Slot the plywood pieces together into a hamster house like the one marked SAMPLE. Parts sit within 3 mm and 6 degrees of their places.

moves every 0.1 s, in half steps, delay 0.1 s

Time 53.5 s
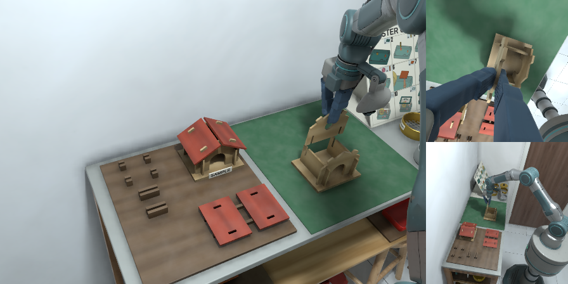C542 R583657448500600500543500410004e572542367

hold
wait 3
R497498496
R495498497
hold
hold
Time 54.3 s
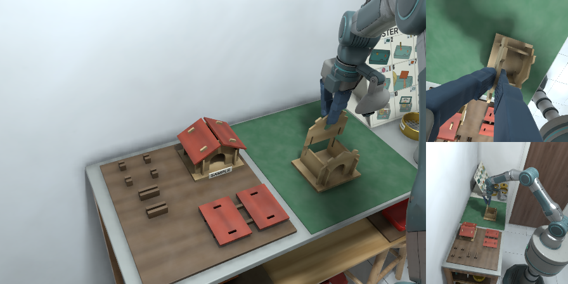C542 R582657448500600500543500410004e571542367

hold
R497504496498502499500
R495512496
R497518496
R499518497
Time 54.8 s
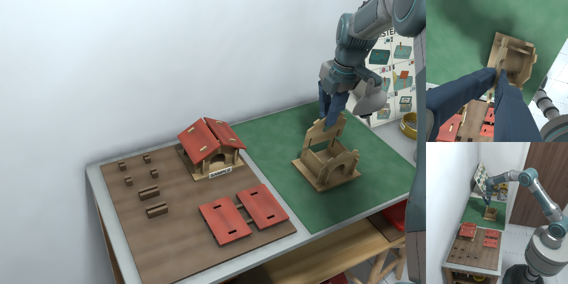C542 R582659448500600499542499409004e571543368

R499522497
R499524497
R499524497
R499522497
R499520497
